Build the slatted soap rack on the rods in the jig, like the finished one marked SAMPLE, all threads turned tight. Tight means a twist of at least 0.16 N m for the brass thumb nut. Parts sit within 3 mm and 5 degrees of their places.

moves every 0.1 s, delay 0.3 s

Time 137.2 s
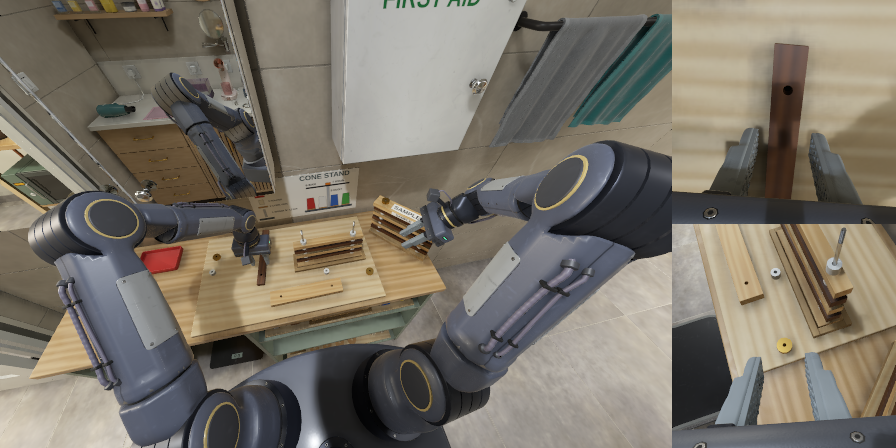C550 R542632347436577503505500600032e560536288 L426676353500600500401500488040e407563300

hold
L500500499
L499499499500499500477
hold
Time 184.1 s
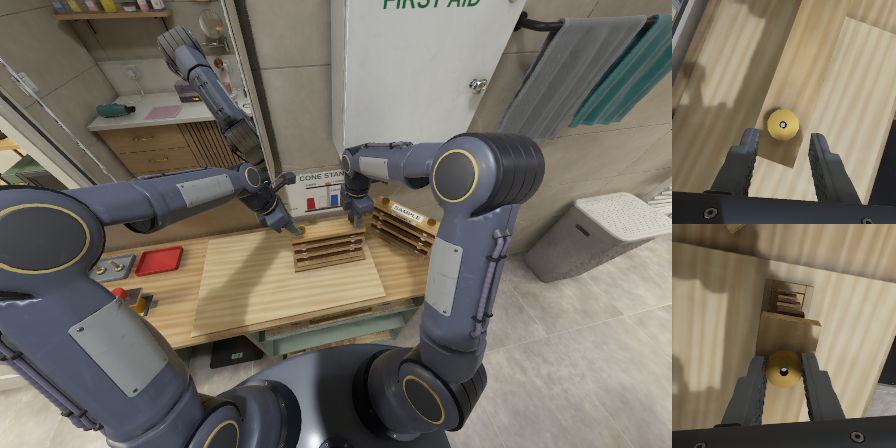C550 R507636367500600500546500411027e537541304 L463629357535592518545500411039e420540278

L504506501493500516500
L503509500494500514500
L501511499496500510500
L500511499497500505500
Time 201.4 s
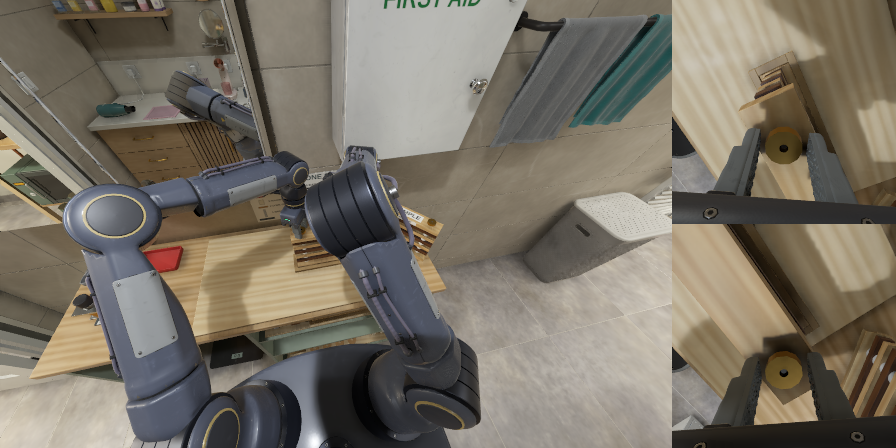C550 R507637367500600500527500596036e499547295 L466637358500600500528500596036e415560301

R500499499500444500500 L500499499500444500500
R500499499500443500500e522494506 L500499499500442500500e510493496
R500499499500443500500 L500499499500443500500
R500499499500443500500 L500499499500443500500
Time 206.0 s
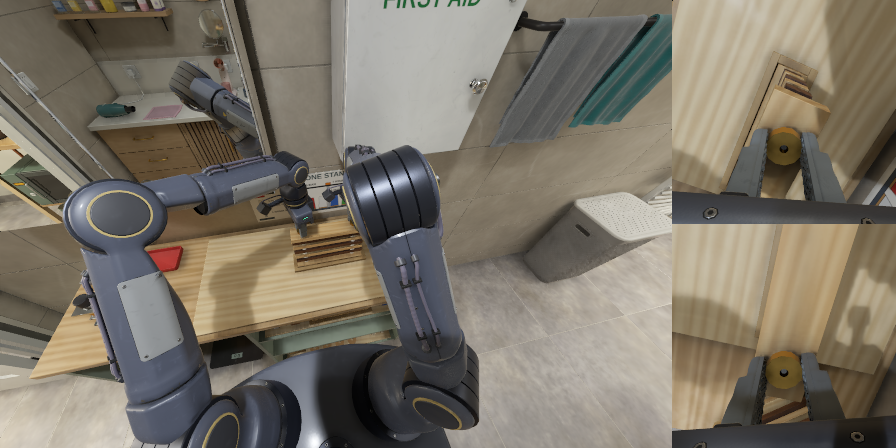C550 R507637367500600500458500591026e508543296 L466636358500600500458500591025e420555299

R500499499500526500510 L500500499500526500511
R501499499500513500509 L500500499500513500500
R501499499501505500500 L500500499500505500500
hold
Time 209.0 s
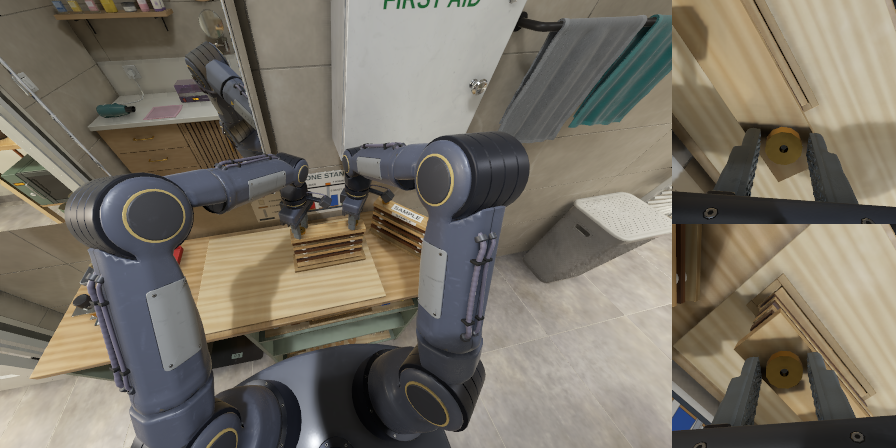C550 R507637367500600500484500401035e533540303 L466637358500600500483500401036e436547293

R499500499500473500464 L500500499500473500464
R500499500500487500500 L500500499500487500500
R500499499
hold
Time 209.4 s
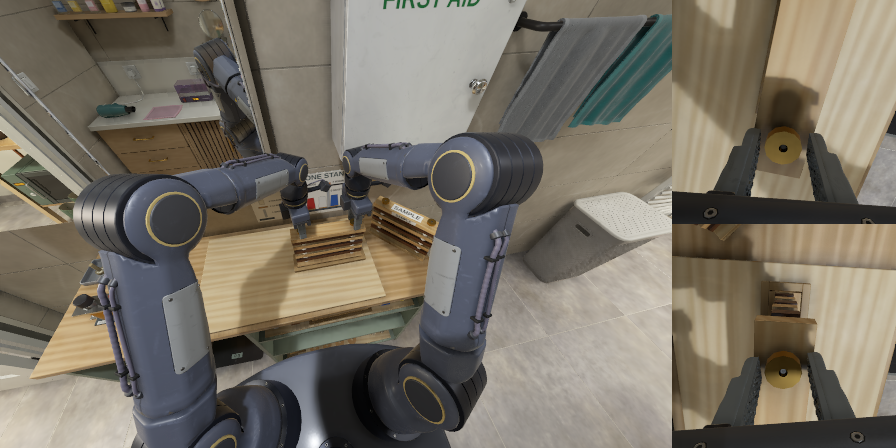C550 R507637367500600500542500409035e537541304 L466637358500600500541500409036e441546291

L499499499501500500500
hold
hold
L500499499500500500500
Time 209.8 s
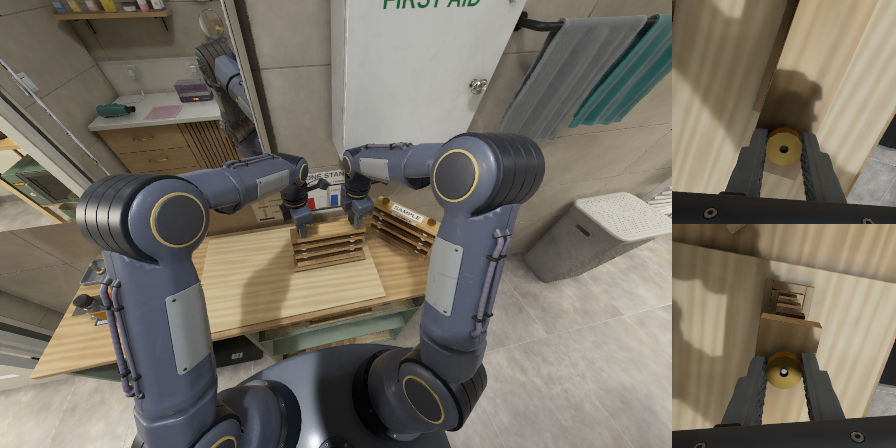C550 R507637367500600500546500411026e537541304 L466637358500600500545500411026e441545291

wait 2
R500499499500508500500 L500499499500508500500
R500499499500518500500 L500499499500519500500
R500499499500535500500 L500499499500535500500
R499499499500548500500 L500499499500548500500e484505506
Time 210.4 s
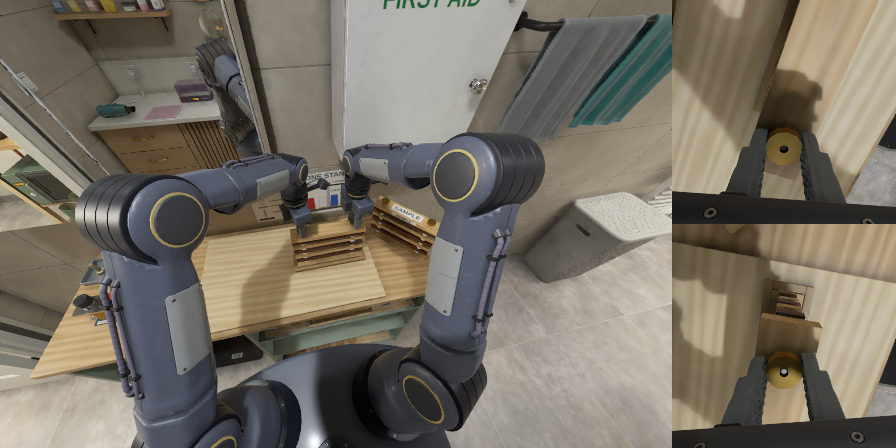C550 R507637367500600500545500411026e537541304 L466637358500600500544500410025e441546291

R499499499500555500500 L500499499500555500500
R499499499500556500500 L500499499500556500500
R500499499500557500500e481500495 L500499499500556500500
R500499499500557500500 L500499499500557500500
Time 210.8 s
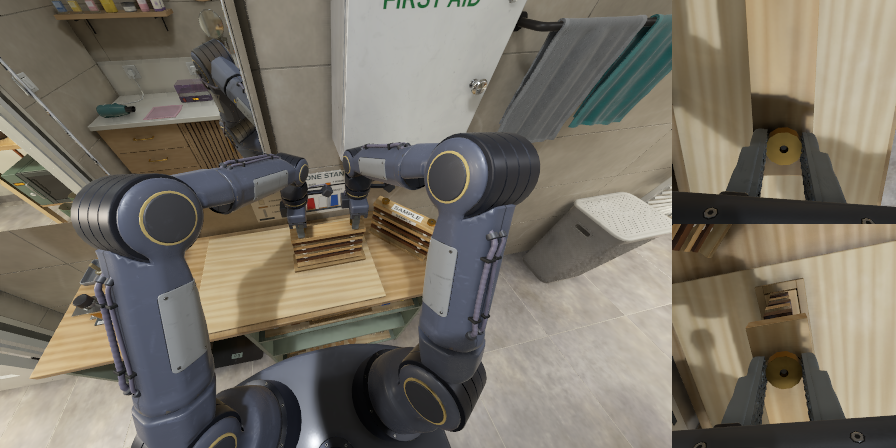C550 R507637367500600500493500400026e533540303 L466637358500600500492500400025e435547293

R500499499500557500500 L500499499500557500500
R500499499500556500500 L500499499500556500500
R500500499500556500500 L500500499500556500500
R500500499500556500500 L500500499500557500500
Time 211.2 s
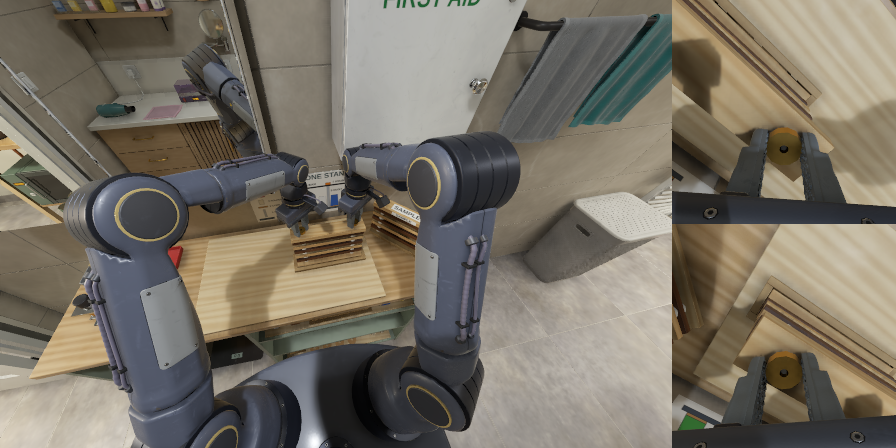C550 R507637367500600500429500429026e528540301 L466636358500600500429500430025e431549294

R500500499500557500500e477503495 L500500499500557500500
R500500499500557500500 L500500499500557500500
R500500499501558500500 L500500499500558500500e485510507
R500500499501556500500 L500500499500557500500
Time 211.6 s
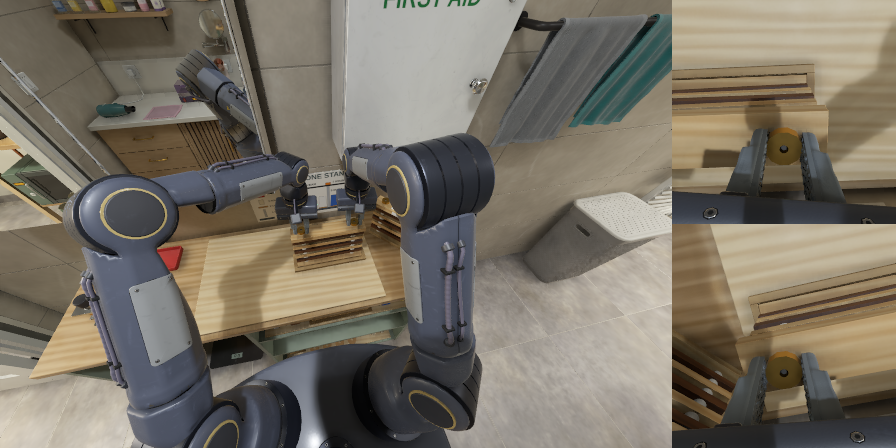C550 R507637367500600500401500511026e518540299 L466637358500600500401500512025e425552297

R500500499500556500500 L500500499500556500500
R500500499500556501500e475509497 L501500499500555500500
R500500499501557500500 L501500499500557500500
R500500499501554500500 L501500499500555500500
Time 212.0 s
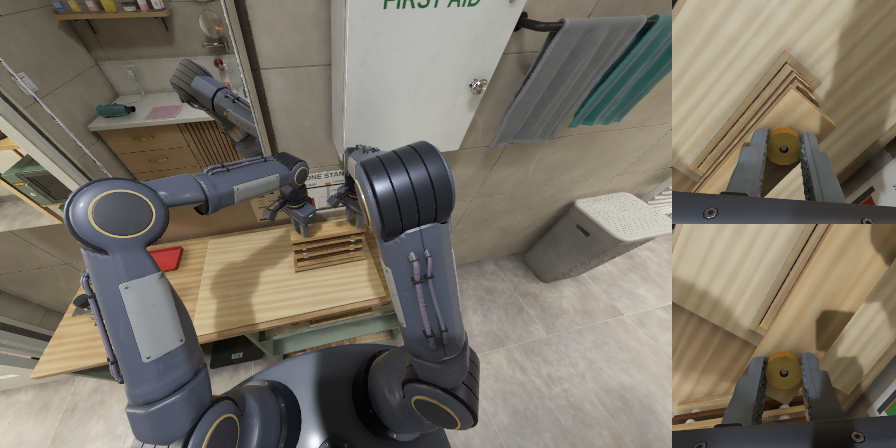C550 R507637367500600500440500580026e509543297 L466637358500600500441500581025e419556299

R500499499500541500500 L501500499500541500500
R500499499500527500510 L501500499500527500511
R500499499501513500509 L501500498500513500500
L501500498500505500500
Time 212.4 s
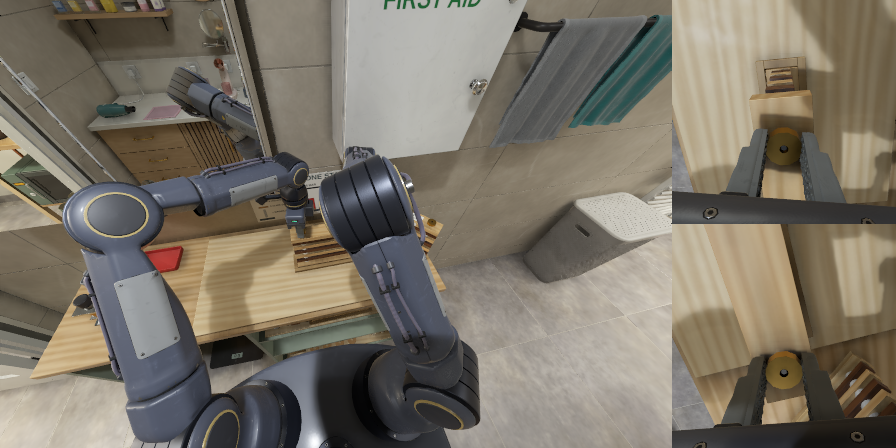C550 R507637367500600500505500600026e501546296 L466637358500600500506500600025e417558301

hold
R501500499500500500500 L500499500
R501500499
L500499499
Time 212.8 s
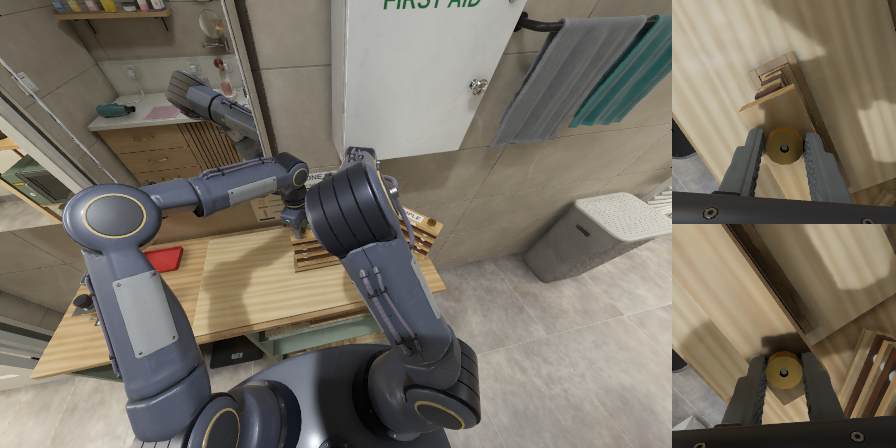C550 R507637367500600500531500595036e498547295 L466637358500600500531500595036e415560301

hold
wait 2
R500499499500492500500 L500499499500492500500
R501498499500481500500 L500499499500482500500e501501500
R501498499500465500500 L501499499500466500500
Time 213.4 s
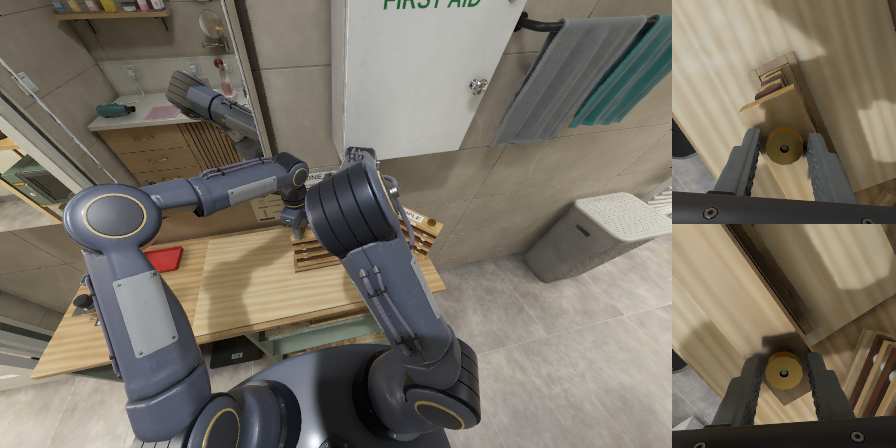C550 R507637367500600500531500595035e498547295 L466637358500600500531500595036e415560301

R501499499500452500500 L500499499500452500500
R500499499500444500500 L501499499500444500500
R500500499500445500500e520493505 L501499499500444500500
R500500499500444500500 L500499499500443500500
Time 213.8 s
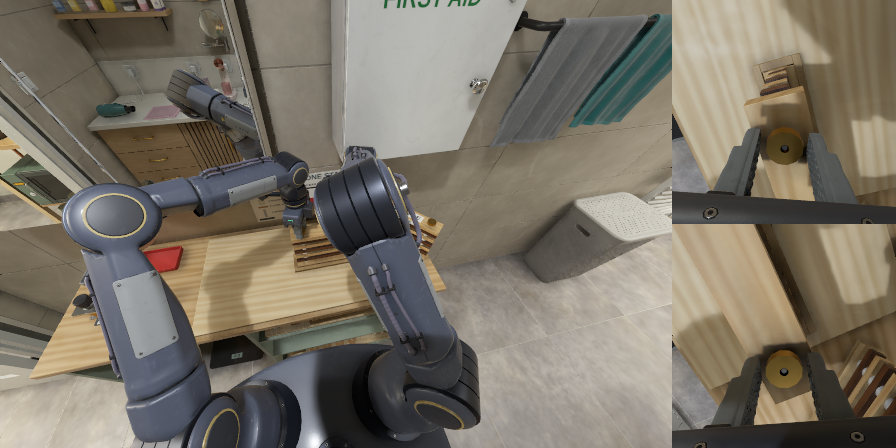C550 R507637367500600500495500600035e505544296 L466637358500600500497500600036e417558300

R500499499500443500500 L499499499500443500500
R500499499500443500500 L500499499500443500500
R501499499500444500500 L501499499500444500500e511495497
R500499499500443500500 L500500499500442500500
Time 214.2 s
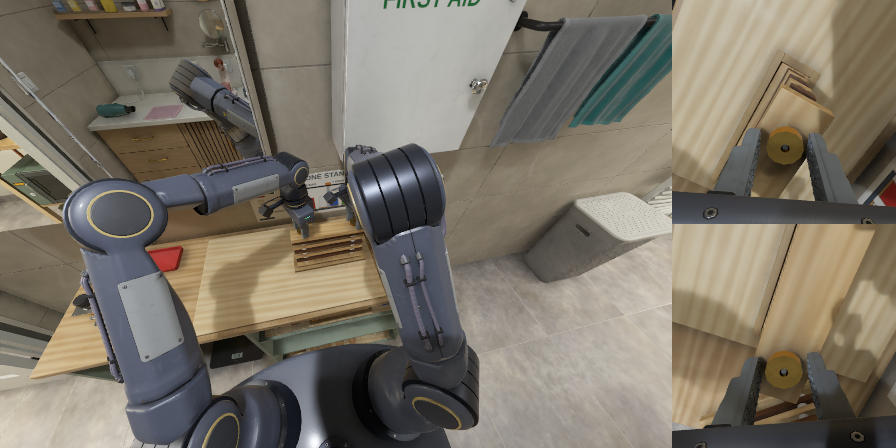C550 R507637367500600500433500574035e511542297 L466637358500600500433500574036e421555298

R500499499500444500500 L500500499500444500500
R500499499500444500500e516499506 L500499499500444500500
R500500499500444500500 L500499499500444500500
R500500499500443500500 L500499499500443500500
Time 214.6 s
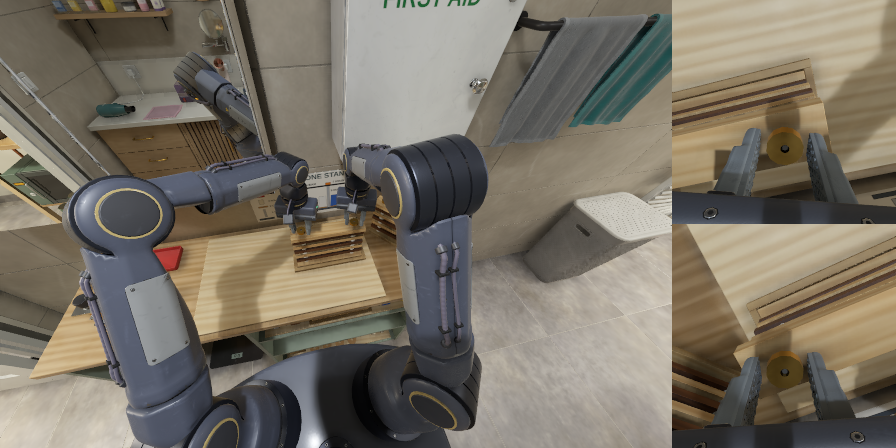C550 R507637367500600500400500501035e521540299 L466637358500600500400500502036e425551296

R500499499500443500500 L500499499500443500500
R500499499500444500500 L500499499500443500500
R500499498500443500500 L500499499500443500500e512497497
R500499499501444500500 L500499499500444500500
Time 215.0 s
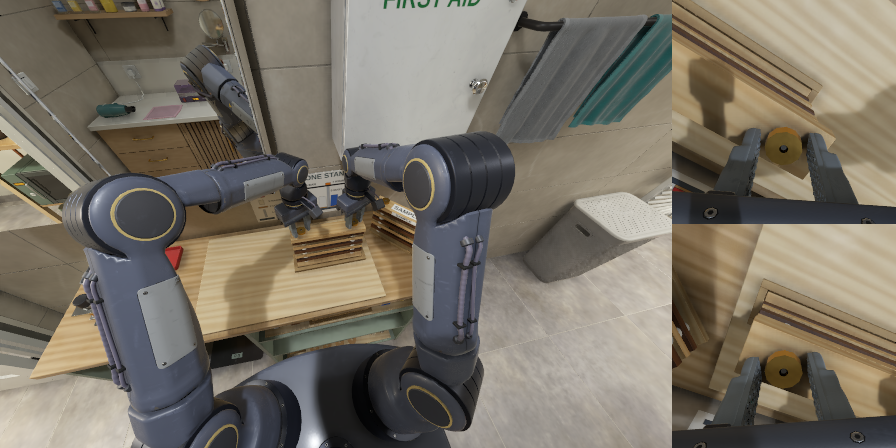C550 R507637367500600500437500422035e530540302 L466637358500600500437500423036e433548294

R500499499501446500500e510502504 L500500499500446500500
R500500499500459500500 L500500499500459500500
R500500498500474500464 L499499499500474500464
R500499499500487500500 L499499499500487500500
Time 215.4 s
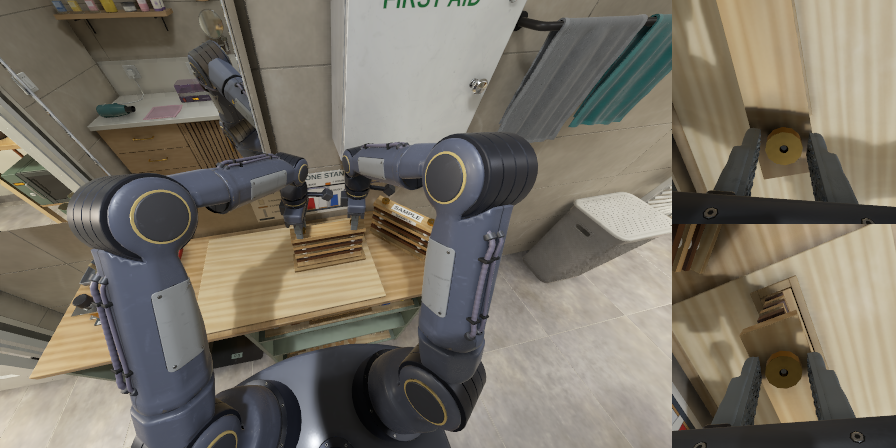C550 R507637367500600500513500401035e536540304 L466637358500600500513500401036e438546292

R499499499500495500500
L500500499500499500500
hold
hold
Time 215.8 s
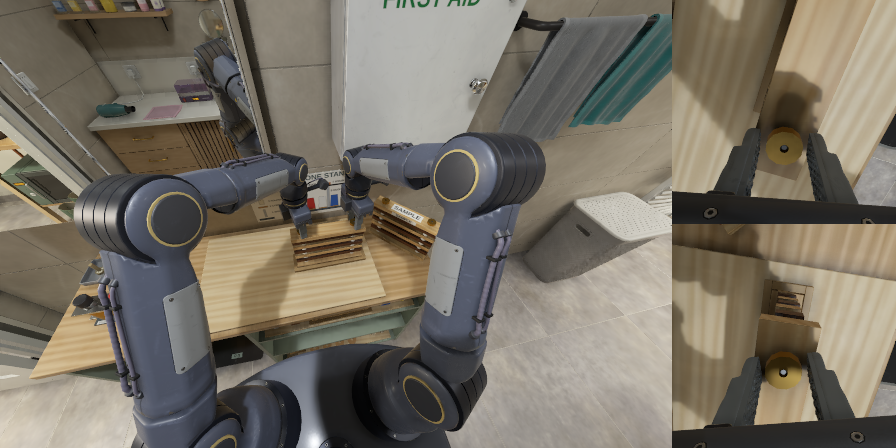C550 R507637367500600500545500411027e537541304 L466637358500600500545500411028e440546291

hold
hold
R500499499500508500500 L500499499501508500500
R500499499500519500500 L500499499501519500500
R500499499500535500500 L500499499500535500500
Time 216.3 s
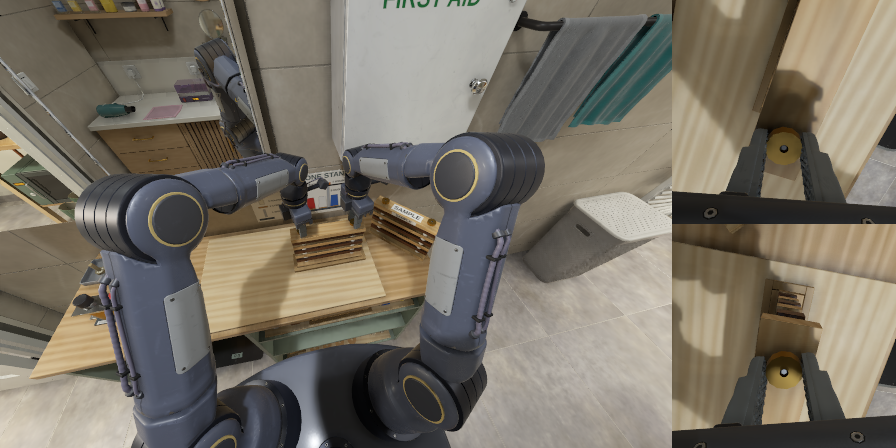C550 R507637367500600500546500411026e537541304 L466637358500600500545500411025e440546291

R500499499500548500500 L500500499500548500500
R500499499500555500500 L500500499500555500500
R500499499500557500500 L500500499501557500500
R500499499500557500500e480499495 L500500499500557500500
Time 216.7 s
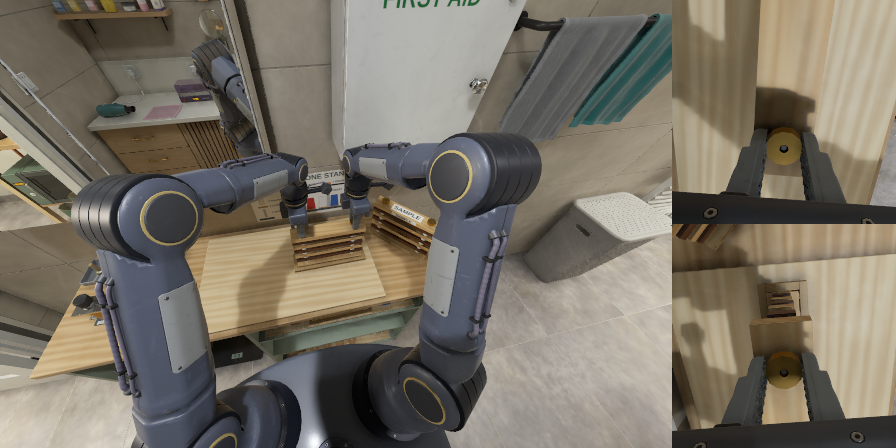C550 R507637367500600500503500400026e535540303 L466637358500600500502500400025e437547292

R500499499500557500500 L500500499500557500500
R500499499500556500500 L500500499500556500500e483507507
R500499499500557500500 L500500499500557500500
R500499499500557500500 L500500499500557499500
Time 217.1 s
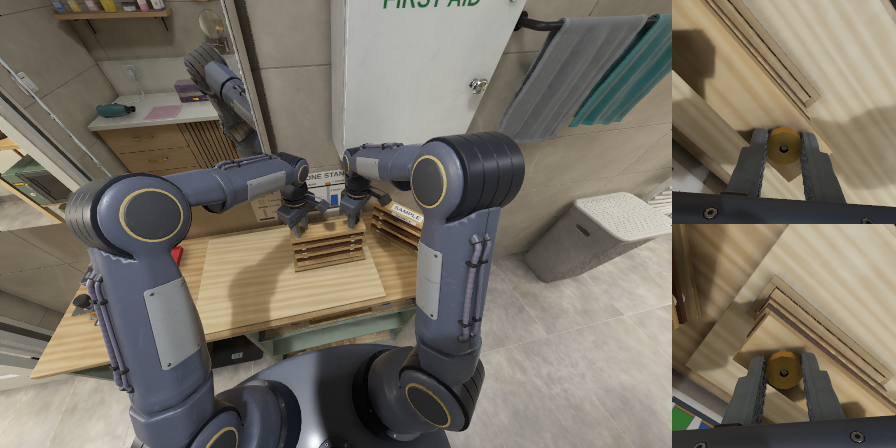C550 R507637367500600500430500429026e528540301 L466637358500600500429500429025e432548294

R500499499500557500500 L500500499500557500500
R500499499500556500500 L500500499500556500500
R500499499500556500500e477505495 L500500499500556500500
R500500499500557500500 L500500499500557500500
